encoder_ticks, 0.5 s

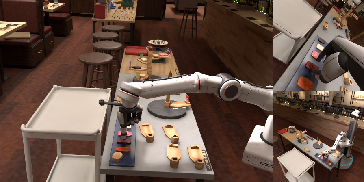R joints -44 65 31 -73 114 67, 686 415 69, -1 0 -100, 50 -87 -1, 21, tips 21 37 177, 22 96 178, 9 62 105, -14 57 94, -30 55 85. Torso joints 413. Base. Camera 52 1447 789, 45 -80 -39, -86 -51 5
1551,2786,2404,1216,3348,2810,21,21,37,177,22,96,178,9,62,105,-14,57,94,-30,55,85,413,0,0,2048

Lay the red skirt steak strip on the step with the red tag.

1552,2808,2376,1206,3358,2806,21,21,36,177,21,97,178,9,61,105,-14,57,93,-30,55,84,413,0,0,2048
